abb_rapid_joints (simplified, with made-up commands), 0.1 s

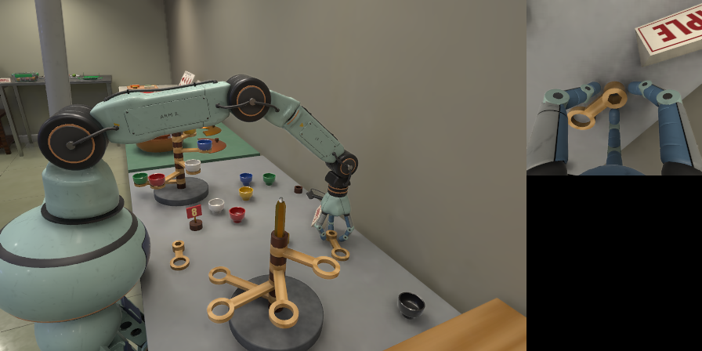R joints 6 68 56 1 49 -7, 639 -74 21, 1 0 -100, 100 -1 1, 47, tips 0 -31 146, 27 16 147, -28 16 146. Torso joints 301. Base. Camera 67 -743 595, 39 83 -40, 91 -42 2
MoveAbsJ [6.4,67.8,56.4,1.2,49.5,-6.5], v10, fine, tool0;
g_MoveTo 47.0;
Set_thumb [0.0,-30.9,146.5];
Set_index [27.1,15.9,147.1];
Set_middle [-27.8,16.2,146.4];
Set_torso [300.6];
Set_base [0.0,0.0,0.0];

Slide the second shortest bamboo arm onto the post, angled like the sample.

MoveAbsJ [6.4,67.8,56.4,1.2,49.5,-6.3], v10, fine, tool0;
g_MoveTo 26.4;
Set_thumb [0.0,-21.5,146.5];
Set_index [18.2,10.3,146.5];
Set_middle [-17.6,10.1,146.5];
